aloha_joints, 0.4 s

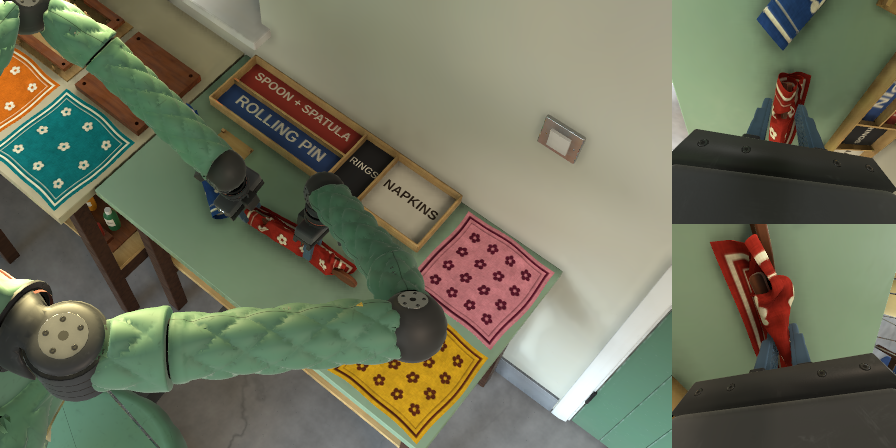R joints 88 63 -120 109 91 -68 -35, 611 -398 31, -25 6 -97, -95 20 25, 16. L joints 97 0 -123 101 79 -52 3, 622 -238 87, 14 -11 -98, 96 -21 16, 33. Torso joints 732. Base. Camera -160 -813 1809, 43 19 -88, 42 -91 0
[1.700, -0.007, -2.139, 1.763, 1.387, -0.912, 0.055, 0.30, 1.541, 1.094, -2.101, 1.897, 1.595, -1.180, -0.604, 0.15, 0.732, 0.000, 0.000, 0.000]

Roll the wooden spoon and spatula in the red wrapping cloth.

[1.669, 0.052, -2.094, 1.738, 1.510, -0.884, -0.117, 0.30, 1.505, 1.015, -2.080, 1.739, 1.872, -1.366, -0.765, 0.11, 0.731, 0.000, 0.000, 0.000]
